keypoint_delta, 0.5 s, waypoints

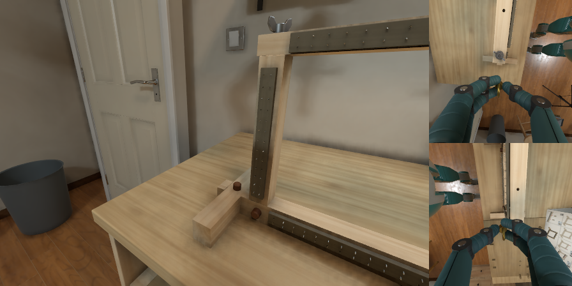R 282 -123 104, 1 100 0, 57 -1 82, 2, tips 0 -10 146, 12 9 147, -12 11 147. L 48 -148 311, 1 100 1, -53 2 -85, 2, tips 0 11 145, 12 -8 146, -12 -9 146. Base. Head 35 20. Camera 256, 0 34 94, 100 0 0

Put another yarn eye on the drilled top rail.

R500500500503500504498500497t500507497i500496499m500494498 L500500500503501504498501497t500493497i500505498m500507497 B501510496
